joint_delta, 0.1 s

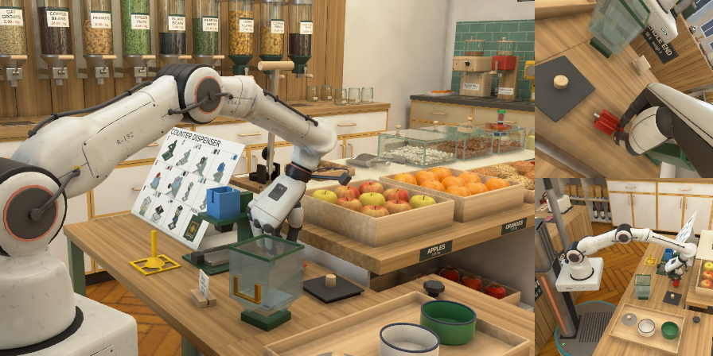R joints 4 62 51 -21 109 151, 719 3 30, 25 12 -96, -94 28 -21, 2, tips 22 47 176, 24 77 178, 9 62 95, -14 58 85, -30 58 77. Torso joints 469. Base. Camera -333 -707 515, 79 57 -23, 58 -81 1

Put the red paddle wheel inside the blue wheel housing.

R498463551480497451499t502515496i502485495m500500496r499501496l500501497 B500500500
